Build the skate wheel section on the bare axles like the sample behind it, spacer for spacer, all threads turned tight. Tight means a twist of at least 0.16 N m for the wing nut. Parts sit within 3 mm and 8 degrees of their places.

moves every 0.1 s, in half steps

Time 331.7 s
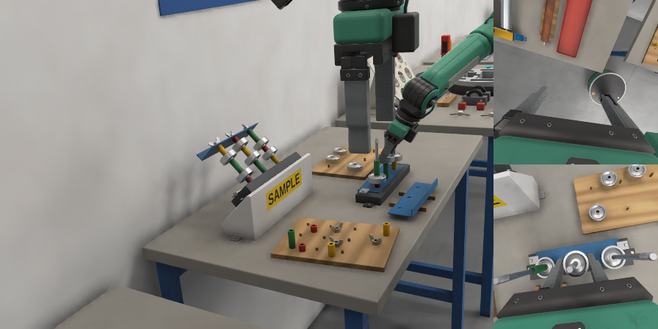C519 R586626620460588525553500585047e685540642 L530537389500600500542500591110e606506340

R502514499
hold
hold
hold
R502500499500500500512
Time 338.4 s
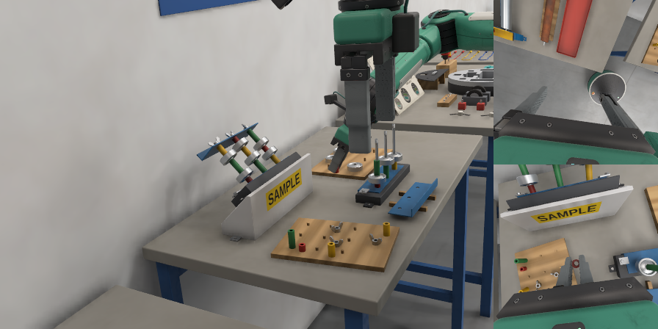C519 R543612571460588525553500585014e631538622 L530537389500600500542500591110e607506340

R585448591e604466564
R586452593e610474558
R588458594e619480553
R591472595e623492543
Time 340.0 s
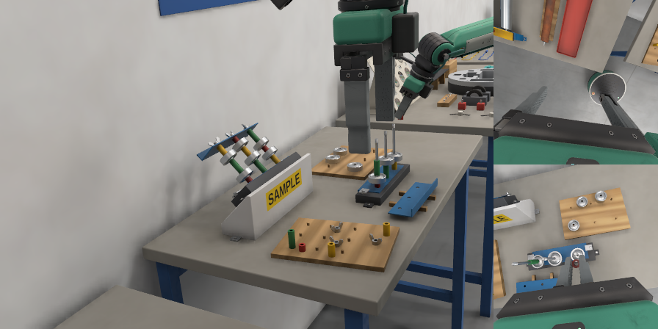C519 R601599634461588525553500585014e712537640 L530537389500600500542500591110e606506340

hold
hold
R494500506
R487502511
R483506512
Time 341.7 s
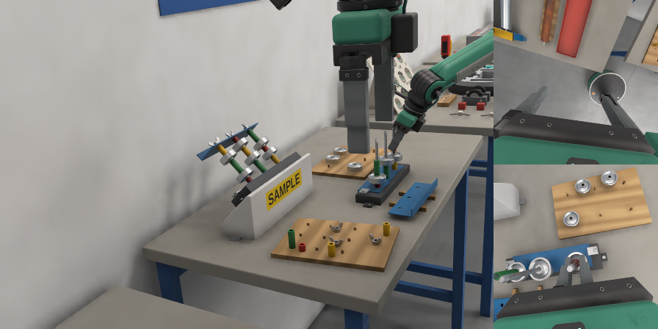C519 R597625636461588525553500584014e702542642 L530537389500600500542500591110e606506340

R502506499
hold
hold
R502498499500500500514
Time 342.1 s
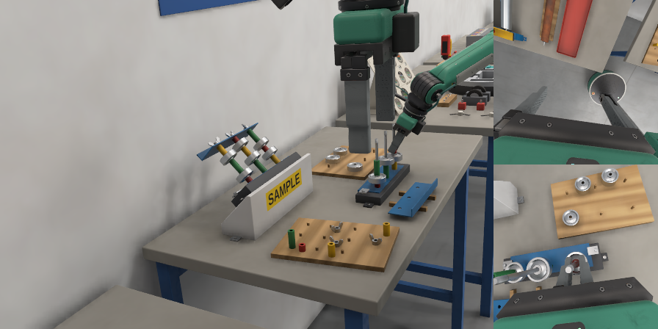C519 R597626636461588525553500584014e702542642 L530537389500600500542500591110e606506340

hold
hold
hold
R506498498
R516494491
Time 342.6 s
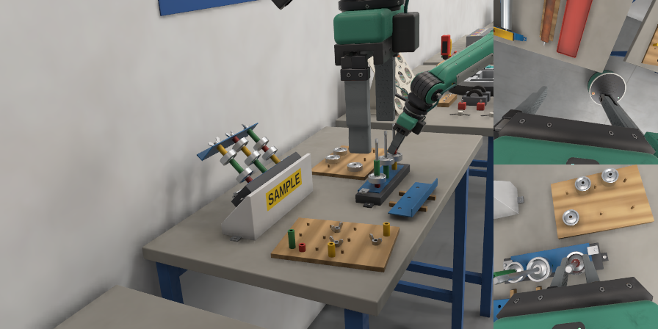C519 R597626636461588525553500585028e702542642 L530537389500600500542500591110e606506340

R531490480
R548484458
R553484435
R518492410e482500503
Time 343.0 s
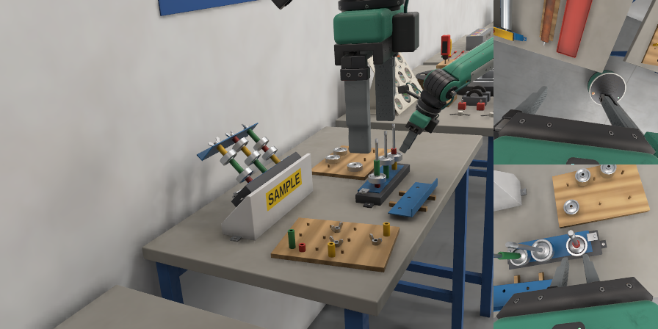C519 R605623628460588525553500584028e709542641 L530537389500600500542500591110e606506340

R475502395e418500511
R449508386e382506512
R447510385e373516504
R449508386e369518495
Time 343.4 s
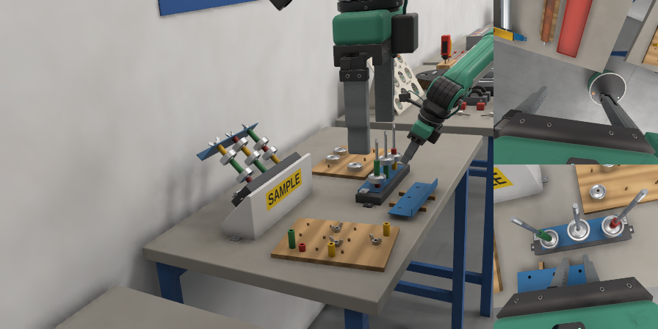C519 R599624608460588525554500584028e688544642 L530537389500600500542500591110e606506340

R451506385e363520484
R451506385e362522474
R449506386e362526462
R448508388e367528452
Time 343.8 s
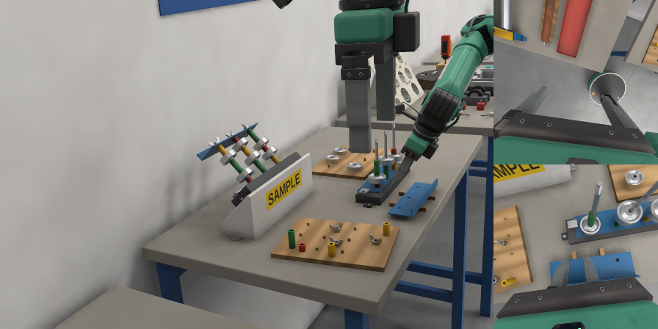C519 R586626580460588526554500584028e659548637 L530537389500600500542500591110e606506340

R449508386e370528440
R449508386e375528430
R450508388e386530423
R451506392e398526421
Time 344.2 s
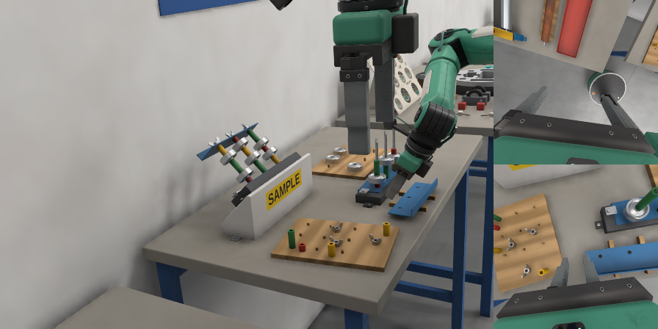C519 R574628556460588526554500584028e633554622 L530537389500600500542500591110e606506340

R458506400e413524423
R468504424
R478502450
R491500478
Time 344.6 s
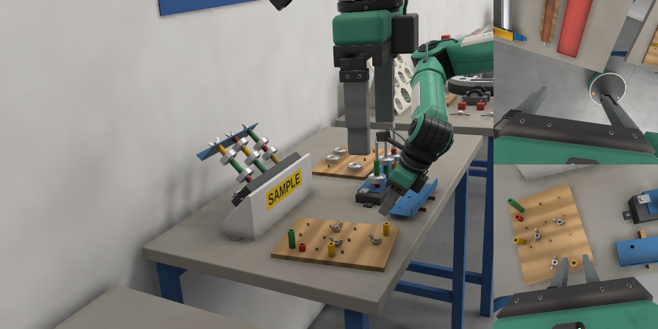C519 R567630539461588526554500584028e619558609 L530537389500600500542500591110e606506340

hold
hold
hold
R503522501
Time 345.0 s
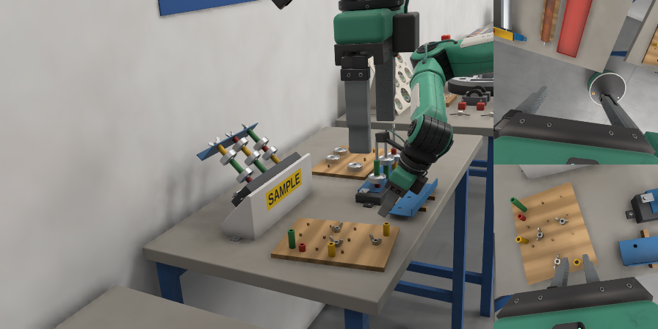C519 R566630538460588525554500584028e618559608 L530537389500600500542500591110e606506340

R503544501
R503556501
R503550501e502526493
R503530501e498510494
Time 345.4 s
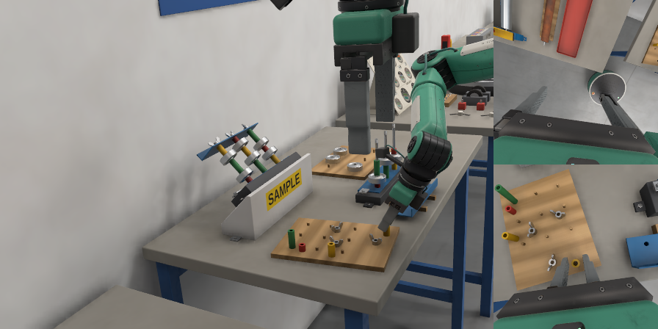C519 R566640538460588525554500584028e619565607 L530537389500600500542500591110e606506340

Re499504496
hold
R503498501
R503498501500500500472
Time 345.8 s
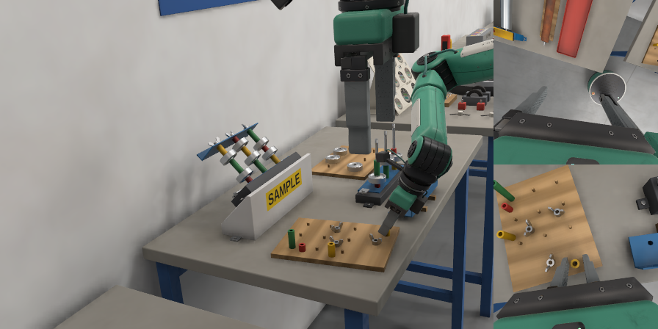C519 R566642538460588525554500584028e619565607 L530537389500600500542500591110e606506340

hold
hold
hold
R503494501
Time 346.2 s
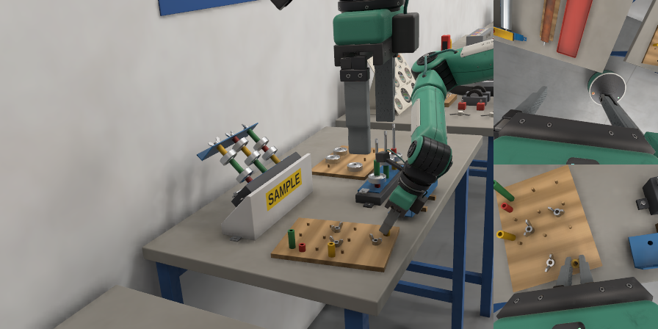C519 R566641538461588525553500584014e619565607 L530537389500600500542500591110e606506340

R503478501
R503458503
R505430509
R509408522e508442525
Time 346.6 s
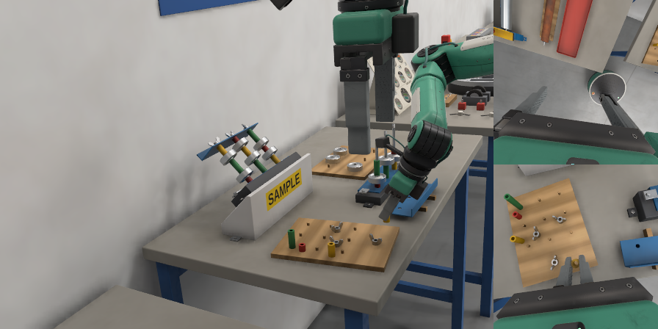C519 R566633539460588525554500584014e619561609 L530537389500600500542500591110e606506340

R518404551e532434549
R527414580e558436566
R533426599e583446577
R536432608e597450574
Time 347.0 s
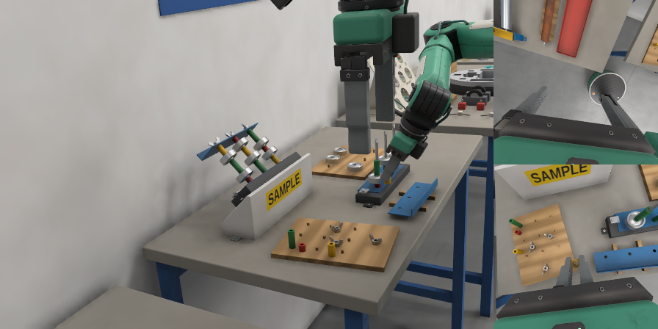C519 R572613556460588525553500585014e631547622 L530537389500600500542500591110e606506340

R537436610e609452573
R537438612e614454563
R536446614e622462554
R537456618e628472546
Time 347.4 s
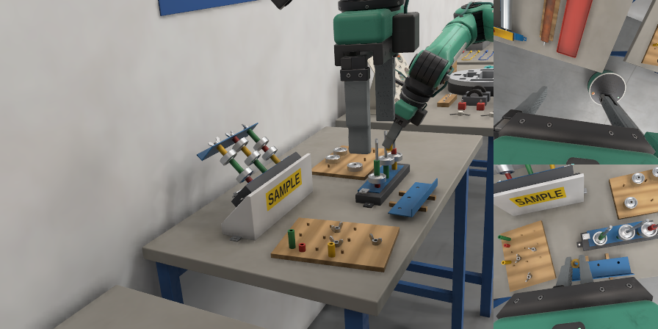C519 R579601580460588525553500585014e656538636 L530537389500600500542500591110e606506340

R540472622
R541486625
R540496626
R537498616
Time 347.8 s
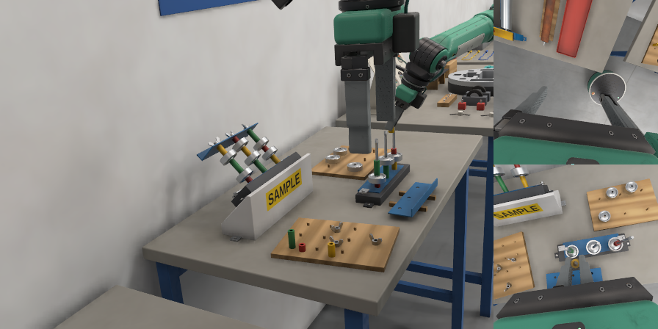C519 R587598603461588525553500585014e684537642 L530537389500600500542500591110e606506340

R530500589
R520500557
R508500527
R502498508
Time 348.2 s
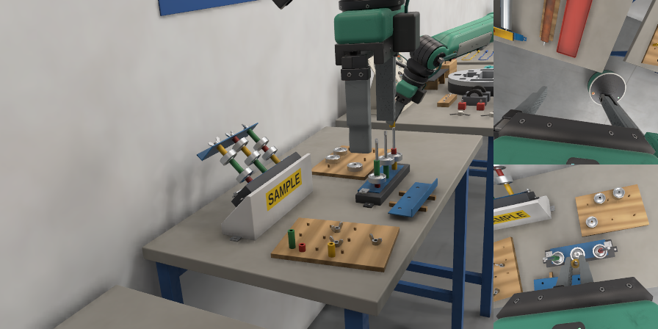C519 R591598617461588525553500585014e696538642 L530537389500600500542500591110e606506340

R502498499
hold
hold
hold
R494500506
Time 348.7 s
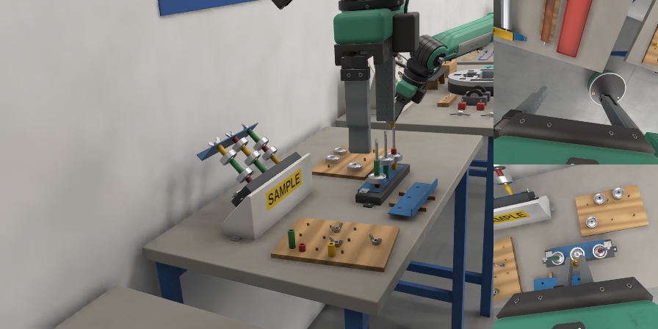C519 R591598617461588525554500584014e696538642 L530537389500600500542500591110e606506340

R485502511e483494499
R483506512e484494501
R484506509
R492510507
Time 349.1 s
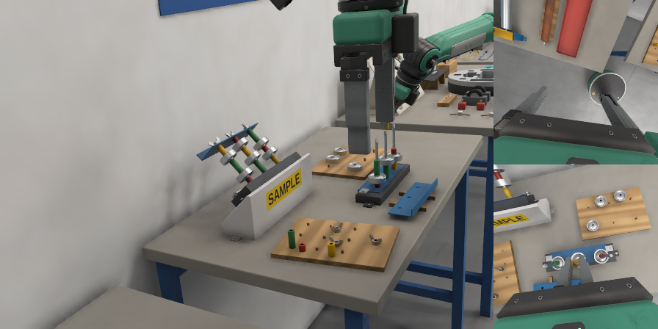C519 R587600620461588525554500584014e693537642 L530537389500600500542500591110e606506340

R499514503
R503518501
R502524499
R502538499
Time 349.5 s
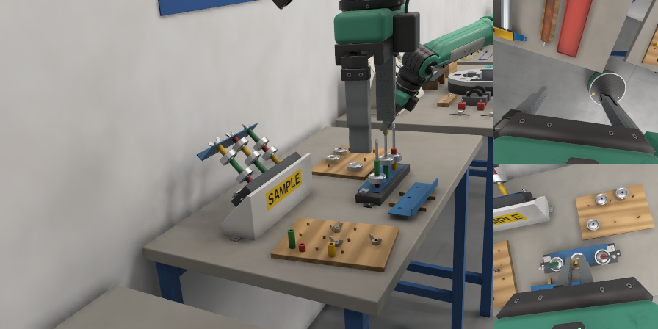C519 R587605620461588525554500584014e692539642 L530537389500600500542500591110e606506340

R502552499
R503562501
R503564501e483516499
R502554499
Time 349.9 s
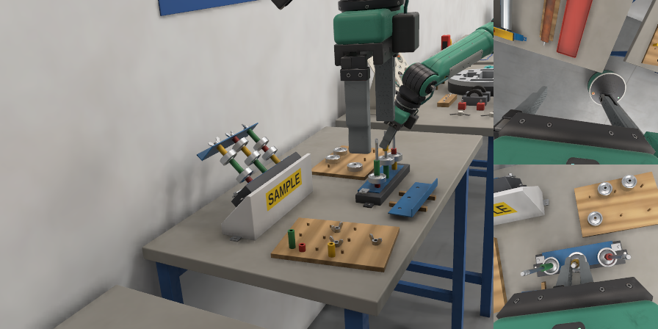C519 R587618620461588525554500584014e690542642 L530537389500600500542500591110e606506340

R502538499
R502520499
hold
hold
hold
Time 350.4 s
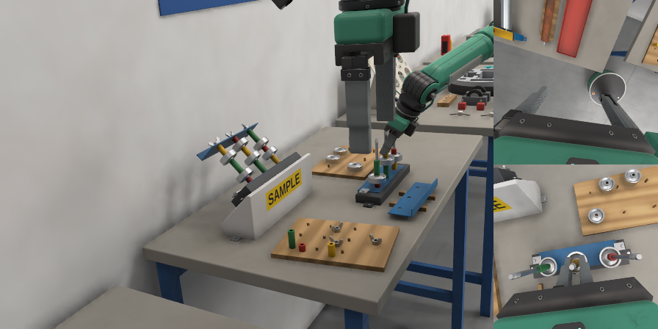C519 R586621620461588525553499584014e688544642 L530537389500600500542500591110e606506340

R502500499498500501540
R502500499498500501540
R503500501500500500539
hold
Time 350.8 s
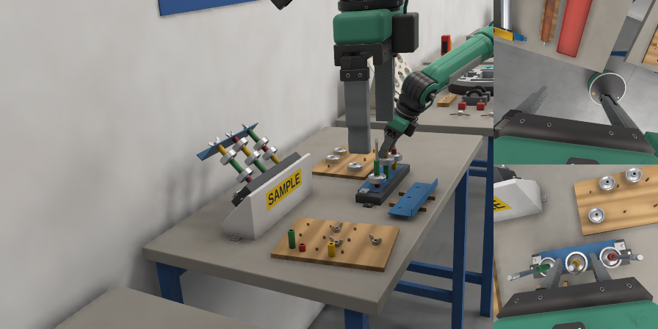C519 R586622620461588525553500584054e688544642 L530537389500600500542500591110e606506340

hold
hold
R511496494
R525492486
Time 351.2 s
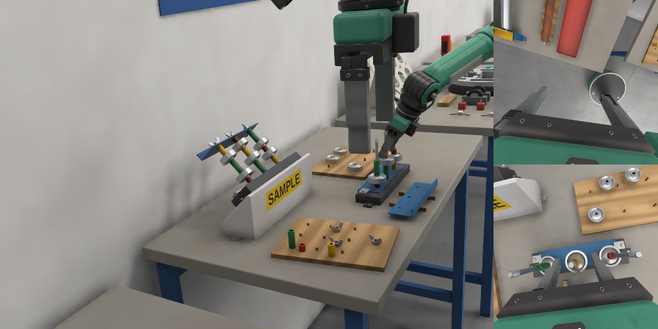C519 R587622620461588525553500585061e689544642 L530537389500600500542500591110e606506340

R548488481
R573486485
R579494519
R568510569
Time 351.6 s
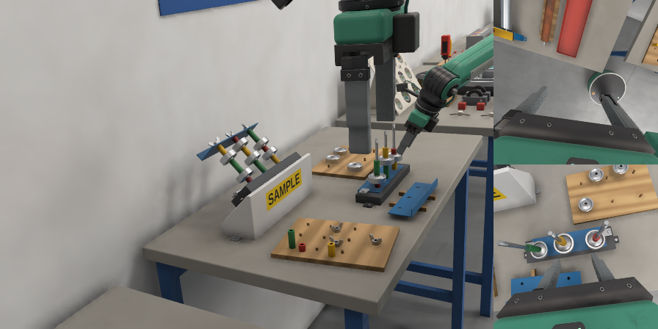C519 R600620619460588525553500585061e702544642 L530537389500600500542500591110e606506340

R554524605
R548528619e567490487
R532524622
R507520622
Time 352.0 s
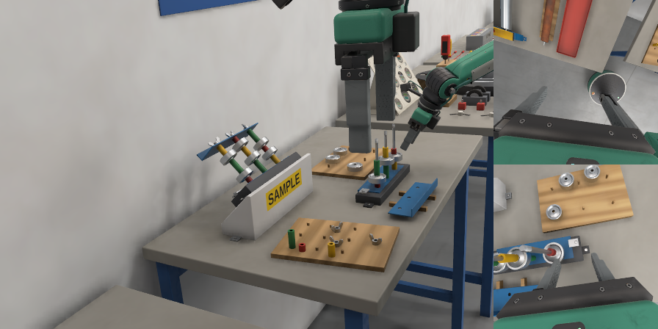C519 R610626646461589525553500585061e716542639 L530537389500600500542500591110e606506340

R473516615
R439510607
R417506595
R408504588e397504513
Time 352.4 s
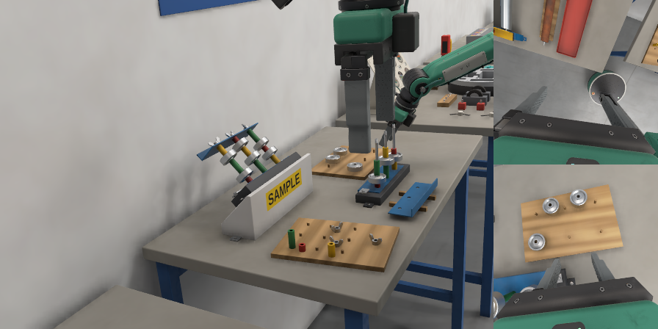C519 R596628668461589524553500585061e705544641 L530537389500600500542500591110e606506340

R406502586e387504508
R403500585e383508501
R404502582
R406500582
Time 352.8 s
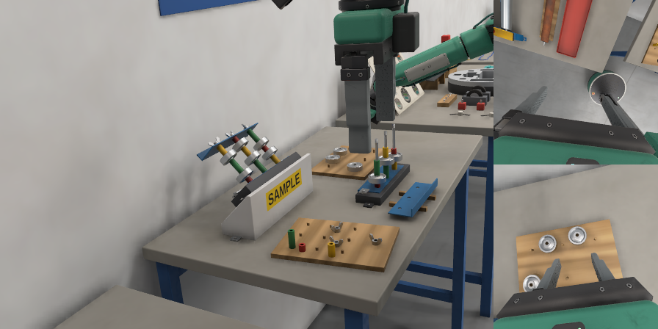C519 R576629687461589524553500585061e681546642 L530537389500600500542500591110e606506340

R423502568
R445502547
R470500524
hold
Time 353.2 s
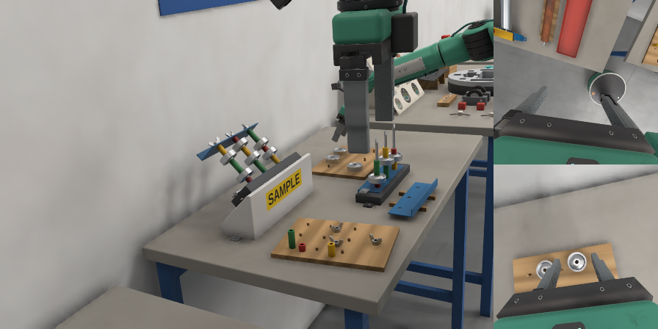C519 R566630696461589524553500585061e664551638 L530537389500600500542500591110e606506340

R497496499
R502496499501500502500
hold
R502500499
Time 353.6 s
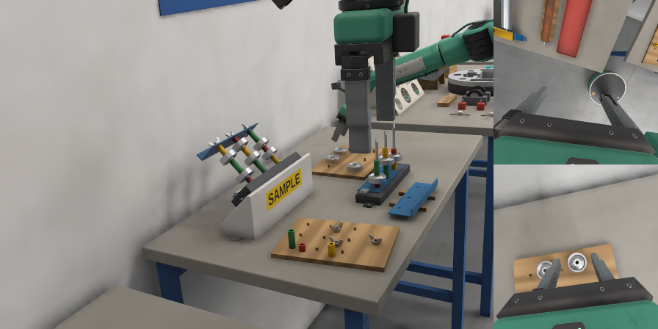C519 R566629696460588525553500585061e664551638 L530537389500600500542500591110e606506340

R501506497
R501516497
R502530499
R502548499
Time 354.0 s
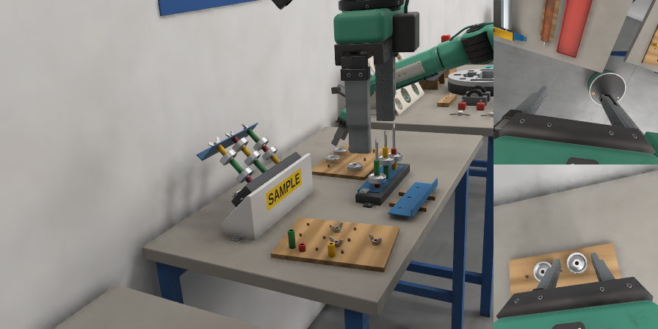C519 R566633696460588525553500585061e663553637 L530537389500600500542500591110e606506340

R503552497
R503540497
R502522499
hold
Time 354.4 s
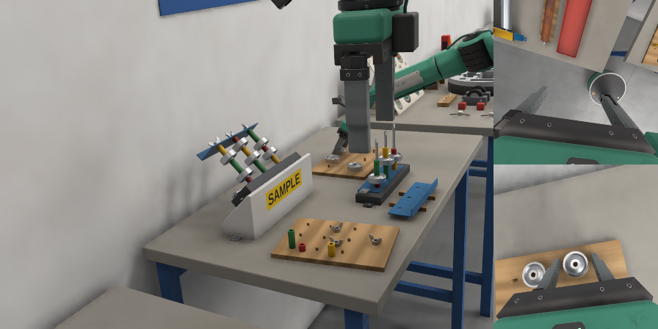C519 R566642695460588525553500585061e660558636 L530537389500600500542500591110e606506340

R502500499
hold
hold
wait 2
R501496496
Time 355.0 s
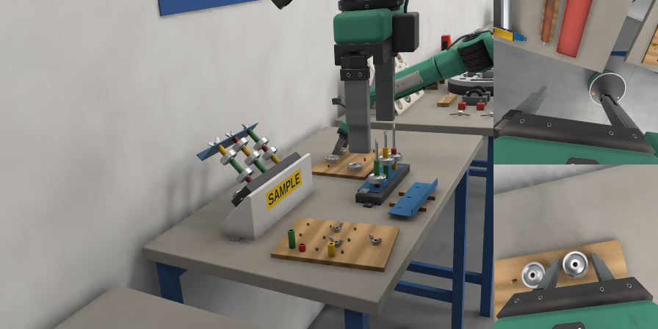C519 R566642696460588525553500585061e660558636 L530537389500600500542500591110e606506340

hold
hold
hold
R502498499500500500460
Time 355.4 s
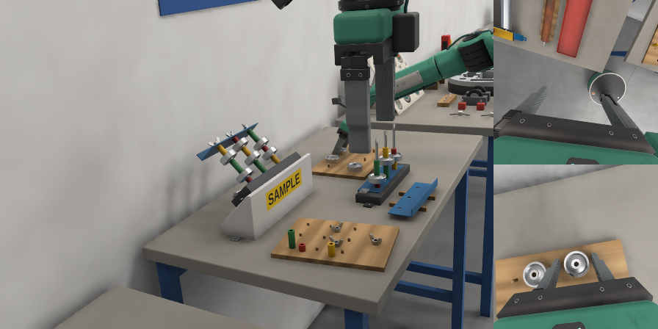C519 R566642695460588525553500585059e660558636 L530537389500600500542500591110e606506340

R502498499500500500460
R502498499500500500460
R502498499500500500490
R502488499500500500490
R504472499500500500490
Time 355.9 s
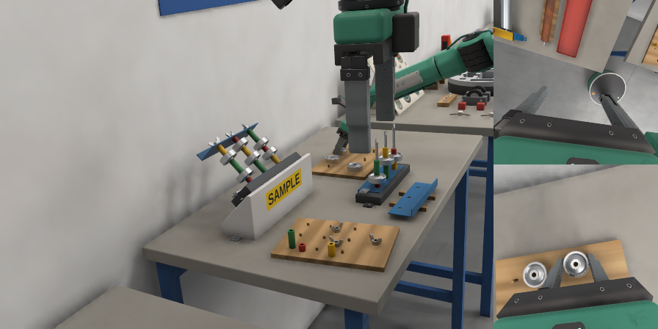C519 R565642695460589525553500585048e660558636 L530537389500600500542500591110e606506340

R505446496
R507420489
R516404476
R529406453
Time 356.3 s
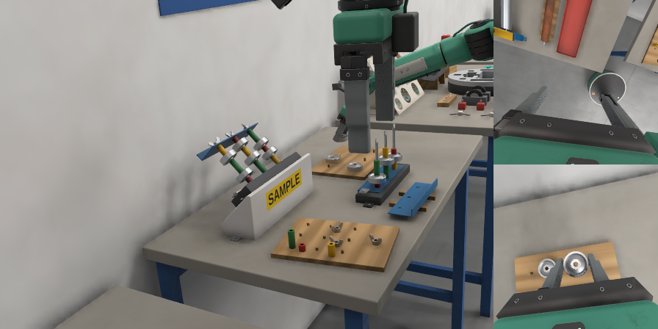C519 R567627693460588525553500585048e667549639 L530537389500600500542500591110e606506340

R544416432500500500500e581442518
R552424419 Le499494503
R555432409
R557434407
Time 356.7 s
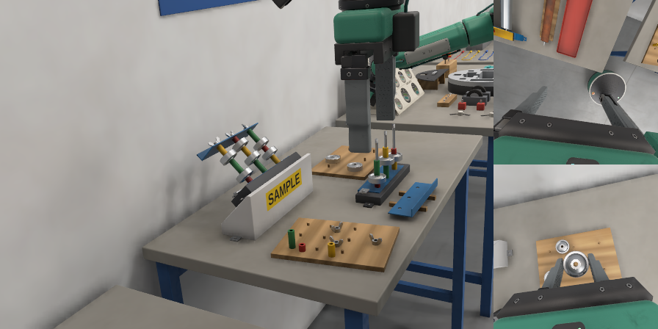C519 R576610677460588526554500584048e686538642 L530536389500600500542500591110e607505340

R560442404
R561448401
R562464397
R563478394
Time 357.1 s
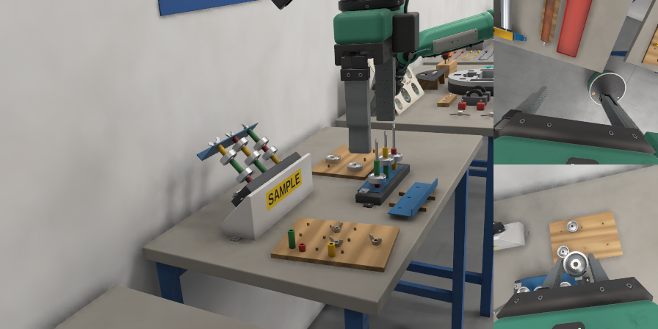C519 R589600656460588526554500584048e702536642 L530537389500600500542500591110e607505340

R563490394
R564496396
R554500412
R540502439
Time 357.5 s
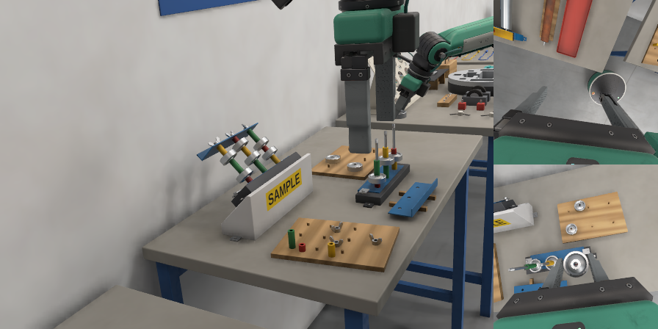C519 R600599637460588526554500584048e713538640 L530537389500600500542500591110e606505340

R523502466
hold
hold
R502500499
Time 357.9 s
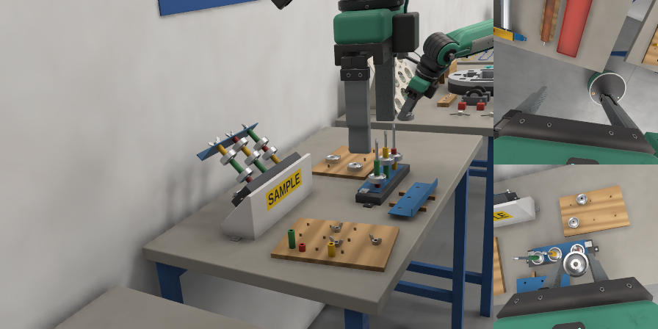C519 R604599631460588525554500584048e715538640 L530537389500600500542500591110e606505340

hold
hold
hold
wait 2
R488500510
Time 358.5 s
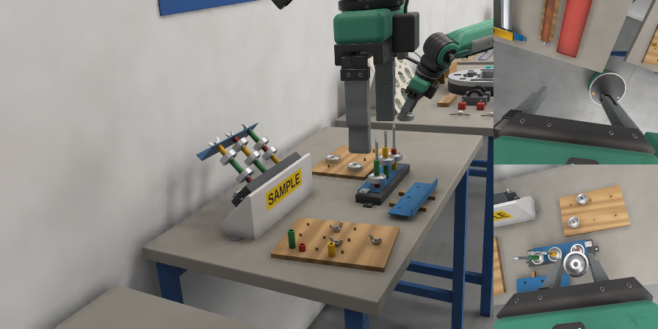C519 R604599631460588525553500584048e715538640 L530537389500600500542500591110e606505340

R474502519
R467504523
R471506520e468492506
R483510512
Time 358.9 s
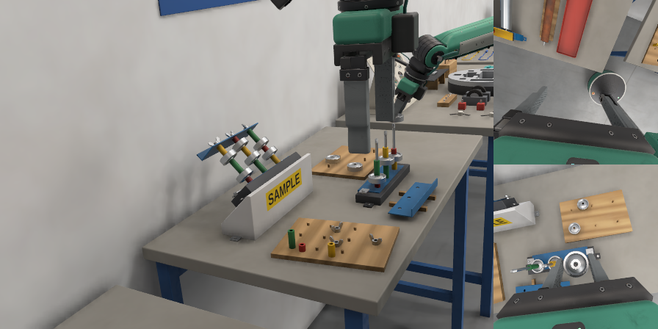C519 R597601636461588525553500585048e709537641 L530537389500600500542500591110e606505340

R495512504
R501518502
R502522499
R502538499
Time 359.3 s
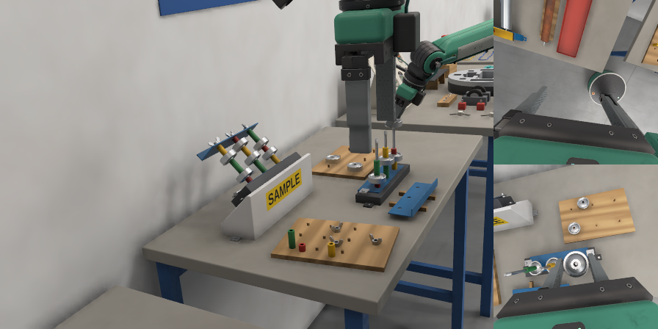C519 R596605636460588525553500584048e707538641 L530537389500600500542500591110e607505340

R502550499
R502562499
R502562499
R502552499
